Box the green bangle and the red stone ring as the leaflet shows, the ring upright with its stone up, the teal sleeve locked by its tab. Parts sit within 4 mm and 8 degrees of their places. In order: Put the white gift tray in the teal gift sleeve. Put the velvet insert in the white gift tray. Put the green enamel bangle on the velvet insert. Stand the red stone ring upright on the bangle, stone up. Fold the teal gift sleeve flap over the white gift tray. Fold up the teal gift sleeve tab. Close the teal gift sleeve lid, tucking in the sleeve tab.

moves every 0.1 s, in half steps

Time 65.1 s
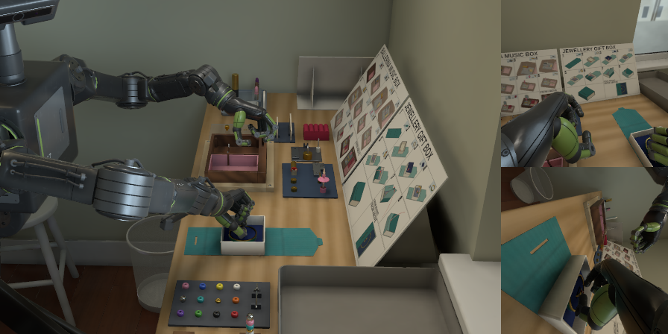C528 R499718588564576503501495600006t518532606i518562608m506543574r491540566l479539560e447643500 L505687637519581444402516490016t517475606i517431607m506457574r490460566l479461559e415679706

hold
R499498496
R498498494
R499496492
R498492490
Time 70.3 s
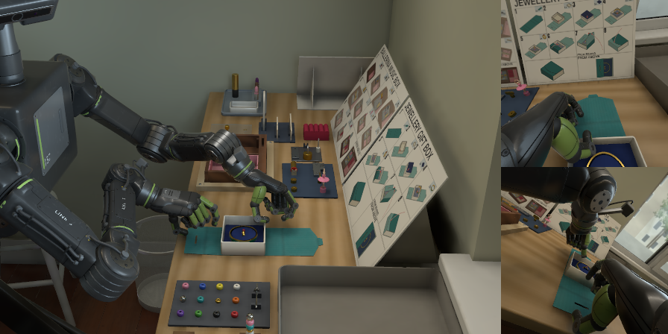C528 R472718590542591505591459490042t515507616i515584617m506543574r491540566l479539560e434694514 L516717594512587452404499473015t517474607i517431607m506457575r490460566l479461559e437700665

R504478499t500502499e511486500
R506476500t500503499
R508476499
R512476498t500503499 Lt498502501
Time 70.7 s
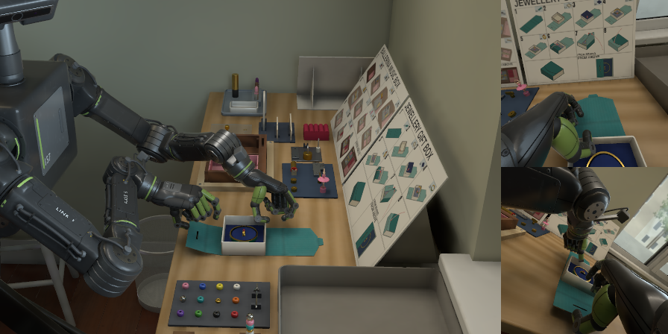C528 R473713590542591505591459490041t515508616i515584617m506543574r491540566l479539560e436692514 L516717594512587452404499473015t518474607i517431607m506457575r490460566l479461559e437700665

R515478499t500503499
R515480499
R515486499t500504499 Lt497503501
R510492498
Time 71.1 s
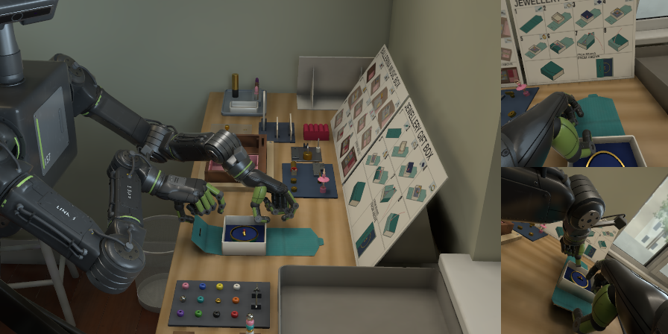C528 R475710590542591505591459490039t515510615i515584617m506543574r491540566l479539560e438690514 L516717594512587452404499473014t518473606i517431607m506457575r490460566l479461559e437700665

R487504499 Lt497504501
R465518498
R461532499t499500500e487518500 L496504500
R468540501t500498501e487516499 Lt497503502
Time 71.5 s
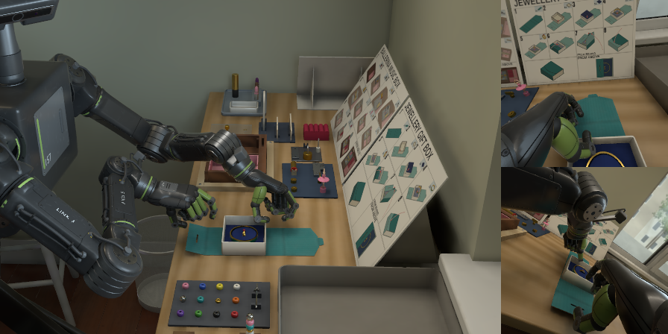C528 R470715590542591505590458490037t515511615i515584617m506543574r491540566l479539560e436693515 L516717594512587452404498473015t517474606i517431607m506457575r490460566l479461559e438700665

R485534499
R497524499
R502512499
hold
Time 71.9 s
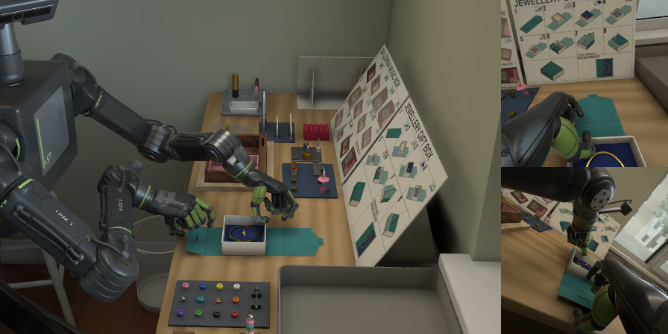C528 R469719590542591505590458490039t515510615i515584617m506543574r491540566l479539560e434695514 L516717594512587452404499473016t517475606i517431607m506457575r490460566l479461559e437699665

R497500499
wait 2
Lt498503501
R498498501
R499498503
hold
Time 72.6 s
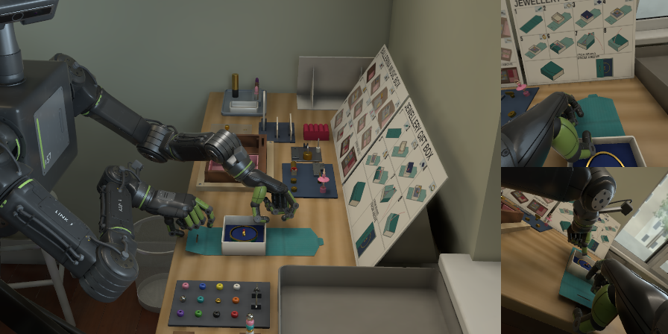C528 R469720590542591505590459490039t515510615i515584617m506543574r491540566l479539560e434695514 L516717594512587452404499473016t517475606i517431607m506457575r490460566l479461559e437699665

hold
hold
R504494499t500496507i500508509 L496508500
R509492496t496493509 L496512500t499503501
R511490496t499494507 Lt499502501
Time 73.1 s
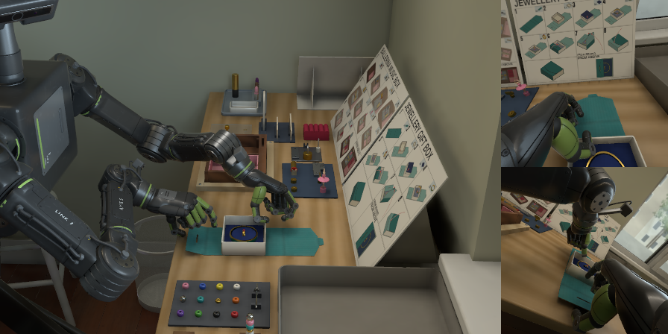C528 R470718591542591505590458490045t515507621i515592625m506543574r491540566l479539560e434694514 L516717594512587452404499473016t517475606i517431607m506457575r490460566l479461559e437700665

R511492496
R513488495t501496501 Lt498502500
R511480496t500496500 Lt497502500
R510474498t501498500
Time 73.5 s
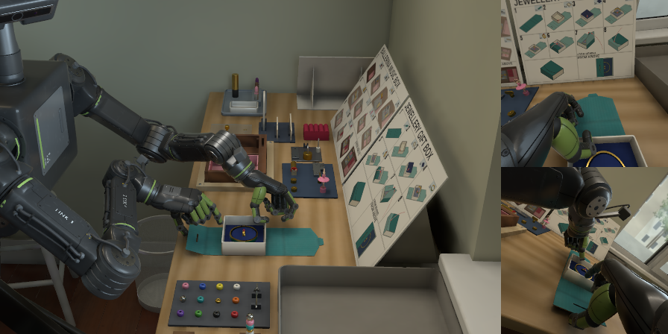C528 R472715590542591505591459490052t515501625i515592626m506543574r491540566l479539560e435693514 L516718594512587452404498473016t518475604i517431607m506457575r490460566l479461559e437700665

R511476500
R513478500e513484500 Lt497502501
R518480497t500502500
R526484497501500497500t500503500
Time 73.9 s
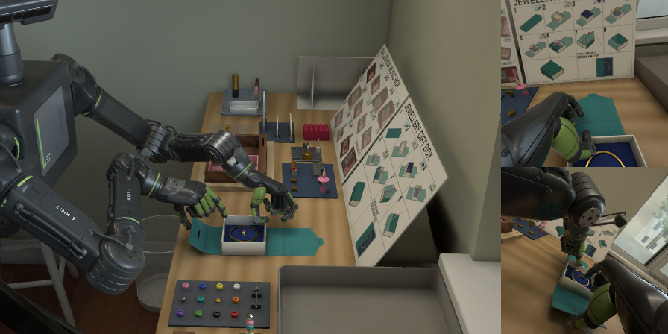C528 R475711590542591505591459490053t516499624i515592626m506543574r491540566l479539560e437690514 L516718594512587452404498473016t518475604i517431607m506457575r490460566l479461559e437700665

R531486491504500492500
R523482481511504483500t500503500 Lt497502501
R512478470515506473500 Lt496502501
R511478460519504470500t499503500
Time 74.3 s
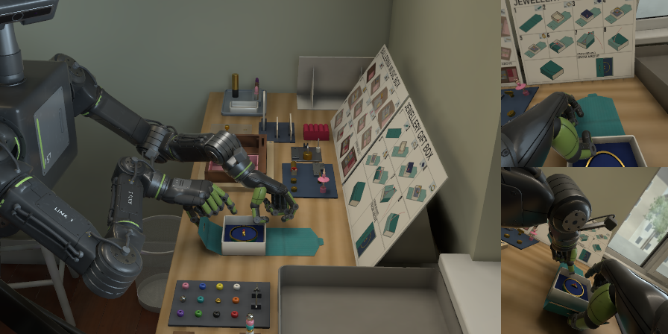C528 R481707587552585509585449485051t516501624i515592626m506543574r491540566l479539560e436690509 L516718594512587452404498473016t517475604i517431607m506457575r490460566l479461559e437700665

R517478453521502471500e477496438 Lt496503501
R525482452526500478500e474492435 L498508501
R533486456526500484500e473492440
R537494461526498488500e471492445 Lt497503501
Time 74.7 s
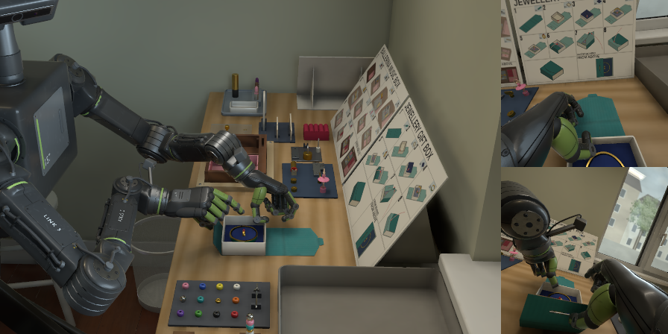C528 R487703577566572523575439474050t515502624i515592626m506543574r491540566l479539560e431689496 L516718594512587452404499473017t517476604i517431607m506457575r490460566l479461559e437700665

R538498464526494488500t499502501e470492449
R530508472520492490500 Lt498503501
R519518482515492494500t499501501 Lt498504501
R510522492507494497500
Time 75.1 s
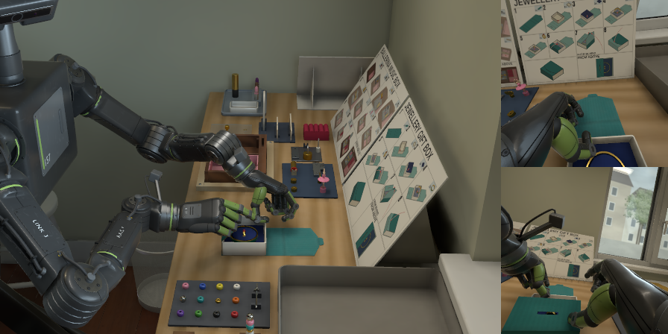C528 R493704572568563537573439469050t517503625i515592626m506543574r491540566l479539560e425687487 L516718594512587452404499473016t517476604i517431607m506457575r490460566l479461559e437700665

R503522497 Lt498505501
R499514498t495500499 Lt498505501
hold
R500506500t494497499 Lt499506501
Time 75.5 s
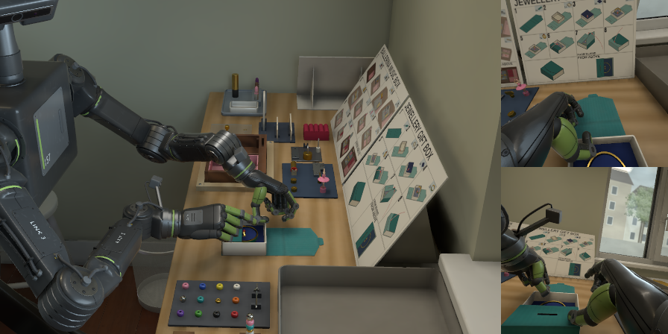C528 R494706572568562539573439469047t518506625i515592626m506543574r491540566l479539560e424688486 L516718594512587452404499473017t517477605i517431607m506457575r490460566l479461559e437700665

Rt493496499
Rt492495499 Lt499506501
Rt492494499 Lt500506500
Rt492493499 Lt500505500
Rt491493499
Rt491492499 Lt501504500
Rt491492498
Rt490492498
Rt490491498
Lt500503500
hold
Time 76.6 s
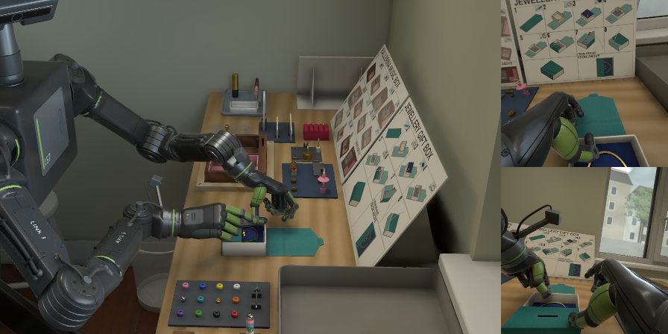C528 R494706572568562539573439468049t516504624i515592626m506543574r491540566l479539560e424688486 L516718594512587452404499473022t521481606i517431607m506457575r490460566l479461559e437700665

hold
Rt491492498
Rt492492498
hold
Lt499503500
hold
Rt493493498
Lt498503500
hold
Rt494494499
Rt494495499
Rt494496499
hold
Rt495495499
hold
hold
Rt495494499
Rt496494499
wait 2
Rt496494500
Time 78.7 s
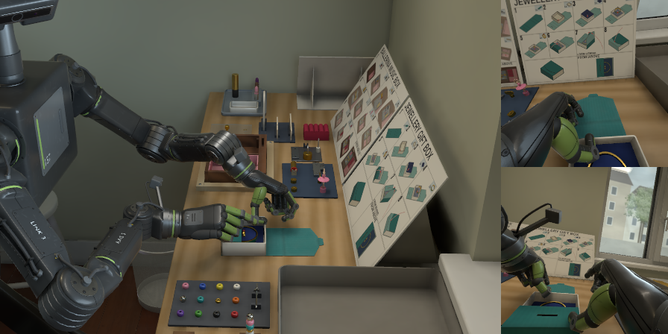C528 R494706572568562539573439469049t518503623i515592626m506543574r491540566l479539560e424688486 L516718594512587452404499473022t520482606i517431607m506457575r490460566l479461559e437700665

Rt497494500
hold
hold
Rt497493499
hold
hold
Rt498493499 Lt499503500
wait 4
Rt497493499
hold
Rt497492499
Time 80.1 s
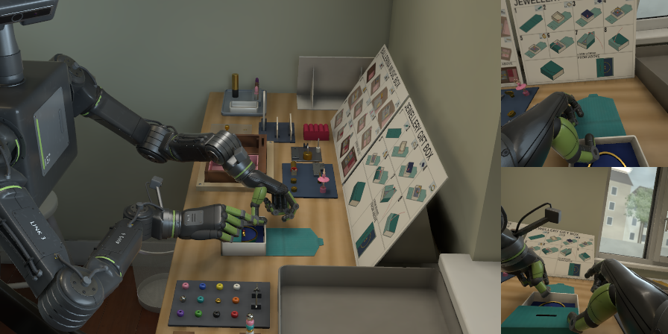C528 R494706571568562539573439469050t519502622i515592626m506543574r491540566l479539560e424688486 L516718594512587452404499473023t520482606i517431607m506457575r490460566l479461559e437700665

hold
hold
R497508503 L495504498
R494512502 L495500498
R494514502t497492499 L497494499
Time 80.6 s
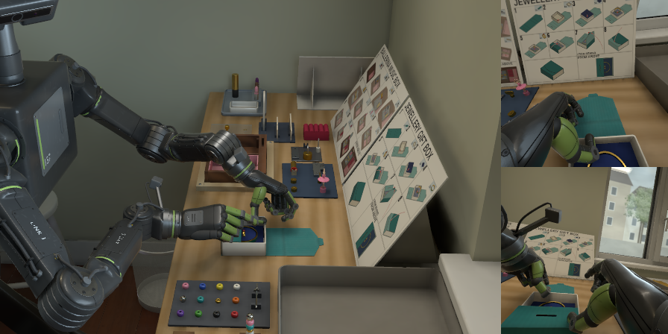C528 R494706571568562539573439469050t519502622i515592626m506543574r491540566l479539560e423688486 L516718594512587452404498473023t520482606i517431607m506457575r490460566l479461559e437700665

R494516502 L497484499
R495516504t496490499 L498474501t500500499
Rt495489499 L500468500t499493499
Rt495487499 L511474496509506501500t499492499
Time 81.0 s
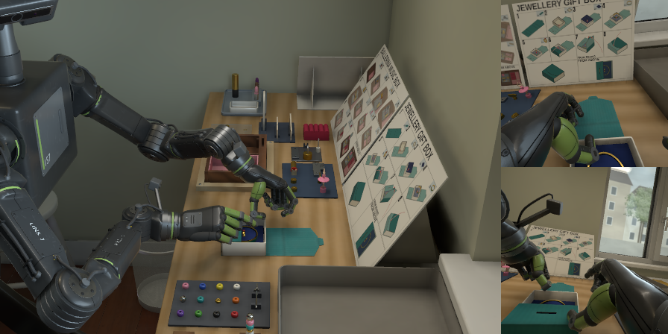C528 R493707571568562539573439468048t521505622i515592626m506543574r491540566l479539560e423689486 L516713594512587452404499473023t519482606i517431607m506457575r490460566l479461559e439699665

Rt495486498 L527486486522514502500t498493499
Rt493486498 L547498476537524503500t499496500
Rt495486498 L563504468548532503500
Rt495487498 L573516473543528505500
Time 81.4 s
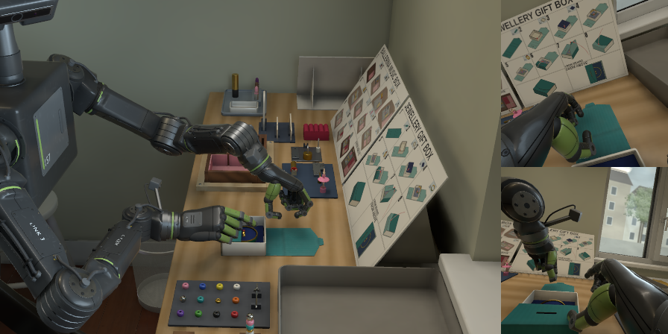C528 R493707571568562539573439468048t520505622i515592626m506543574r491540566l479539560e423689486 L525713590504597474401501489015t517475606i517431607m506457575r490460566l479461559e450689655

Rt496486499 L577532482529518508500
Rt494487499 L566542494516510509500
Rt496486499 L553540499507504506500
Rt494487498 L533526503500500504500
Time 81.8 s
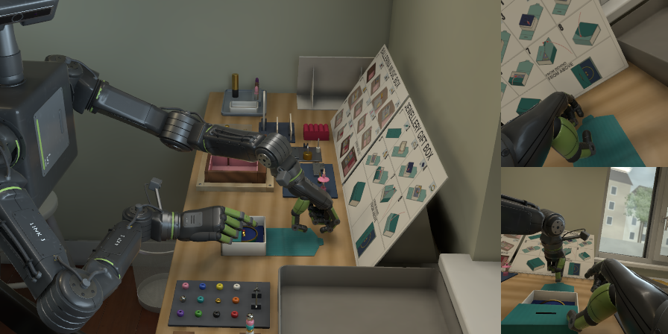C528 R493707571568562539573439468048t521504622i515592626m506543574r491540566l479539560e423689486 L539721588495599489400495498015t517474606i517431607m506457575r490460566l479461559e457679641

Rt496487498 L511510502
Rt494487498
Rt496486499
hold
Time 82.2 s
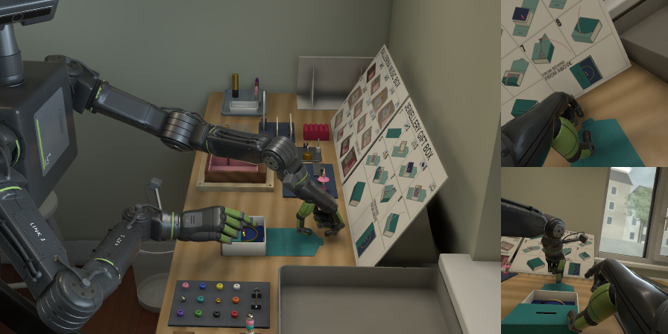C528 R493707571568562539573439468048t521504622i515592626m506543574r491540566l479539560e423689486 L541722588494599488400494498015t517474606i517431607m506457575r490460566l479461559e457679639

Rt494487499
Rt495487498 L501500502
Rt494487498 L501500504
Rt496486498
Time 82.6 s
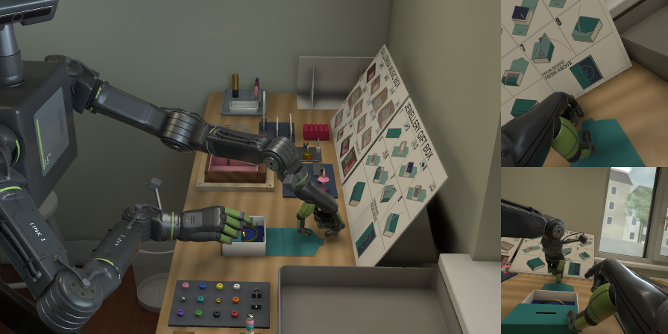C528 R493707571568562539573439468048t521504622i515592626m506543574r491540566l479539560e423689486 L541722588494599488400494498015t517474606i517431607m506457575r490460566l479461559e457679639

Rt494486499
Rt496486499 L499498503
Rt494487499
Rt495487498 L499502503
R496516506t494487498 L498514501
Rt496486498 L498522501501500497500
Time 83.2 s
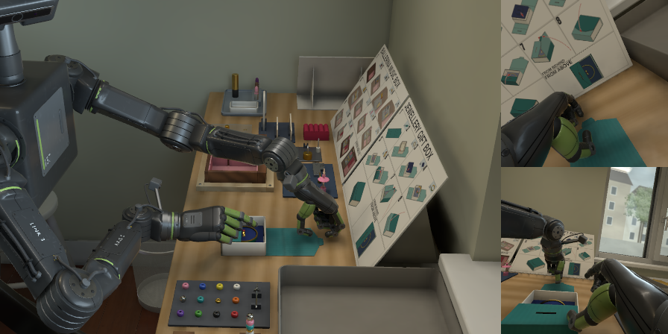C528 R493707571568562539573439468048t521505622i515592626m506543574r491540566l479539560e423689486 L541724588494599488400494498015t517474606i517431607m506457575r490460566l479461559e457679639

R496518506t494486499 L498520501
Rt496486499 L498512501499500498500
Rt494486499 L498506501499500498500
Rt495485498
